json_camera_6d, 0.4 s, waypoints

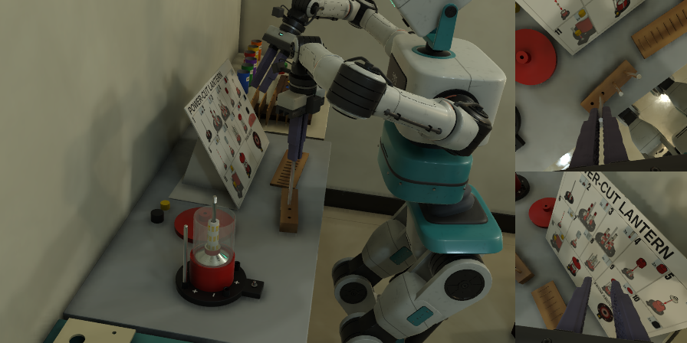R 5 -244 1655, -49 86 12, -58 -43 69, 30. L 90 -42 1411, -7 87 48, 63 -33 70, 7. Base. Camera 819, 7 -88 -48
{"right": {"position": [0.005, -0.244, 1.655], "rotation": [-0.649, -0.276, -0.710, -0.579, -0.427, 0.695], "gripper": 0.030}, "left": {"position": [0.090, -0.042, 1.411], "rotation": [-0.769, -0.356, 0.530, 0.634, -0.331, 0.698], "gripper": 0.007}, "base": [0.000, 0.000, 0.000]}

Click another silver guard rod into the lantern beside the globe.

{"right": {"position": [0.005, -0.244, 1.655], "rotation": [-0.649, -0.275, -0.709, -0.579, -0.427, 0.695], "gripper": 0.030}, "left": {"position": [-0.010, -0.001, 1.314], "rotation": [-0.761, -0.361, 0.539, 0.645, -0.328, 0.690], "gripper": 0.000}, "base": [0.000, 0.000, 0.000]}
